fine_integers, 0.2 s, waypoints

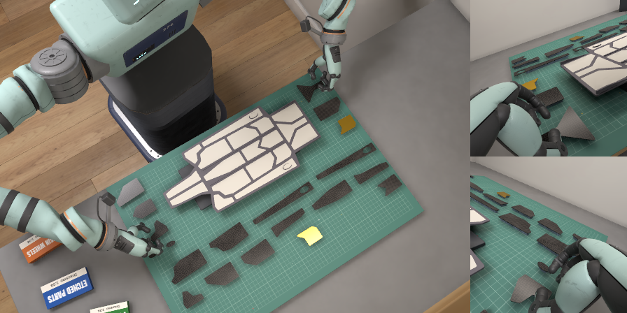R 515 -294 39, -3 50 -87, 100 9 2, 13, tips 14 21 90, 14 58 91, 6 36 62. L 464 276 39, -5 -49 -87, -99 13 -2, 9, tips 14 -24 90, 15 -54 91, 5 -37 61. Base. Camera 698 -192 1016, -21 17 -96, 63 77 0
51460,-29429,3944,-18315,-20182,-5086,1328,1403,2114,9045,1429,5778,9111,574,3626,6239,46409,27571,3876,17850,-20528,4908,913,1447,-2362,9003,1495,-5399,9082,498,-3673,6135,0,0,0

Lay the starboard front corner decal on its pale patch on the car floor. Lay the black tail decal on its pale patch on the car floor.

51452,-29417,3957,-18317,-20180,-5080,1331,1400,2144,9027,1409,5725,9131,575,3627,6251,46453,27575,3881,17860,-20524,4898,1100,1487,-2271,9058,1441,-5678,9131,495,-3598,6238,9,8,3
